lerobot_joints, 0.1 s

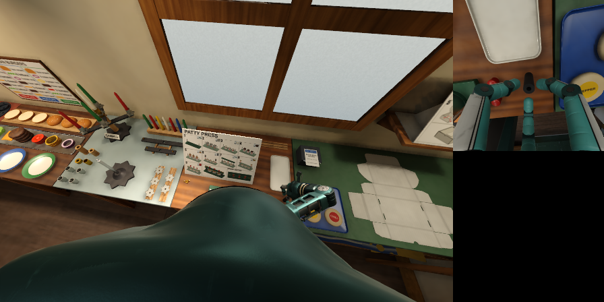R joints 56 19 72 39 -102 76, 349 -282 69, 0 0 -100, -61 -79 0, 34, tips 0 -25 152, 21 12 152, -22 13 152. Torso joints 828. Base. Camera 97 11 887, 50 9 -86, 17 -99 0
{"j1.pos": 56.2, "j2.pos": 18.9, "j3.pos": 71.9, "j4.pos": 38.7, "j5.pos": -102.3, "j6.pos": 76.2, "grip.pos": 23, "thumb_x.pos": 0.0, "thumb_y.pos": -25.2, "thumb_z.pos": 152.5, "index_x.pos": 21.4, "index_y.pos": 12.3, "index_z.pos": 152.2, "middle_x.pos": -22.2, "middle_y.pos": 12.8, "middle_z.pos": 151.9, "t1.pos": 828.1, "forward.pos": 0.0, "left.pos": 0.0, "turn_left.pos": 0.0}

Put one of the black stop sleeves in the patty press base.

{"j1.pos": 56.3, "j2.pos": 19.2, "j3.pos": 68.8, "j4.pos": 38.3, "j5.pos": -100.0, "j6.pos": 74.3, "grip.pos": 23, "thumb_x.pos": 0.0, "thumb_y.pos": -25.2, "thumb_z.pos": 152.5, "index_x.pos": 21.5, "index_y.pos": 12.4, "index_z.pos": 152.1, "middle_x.pos": -22.1, "middle_y.pos": 13.0, "middle_z.pos": 151.9, "t1.pos": 828.1, "forward.pos": 0.0, "left.pos": 0.0, "turn_left.pos": 0.0}
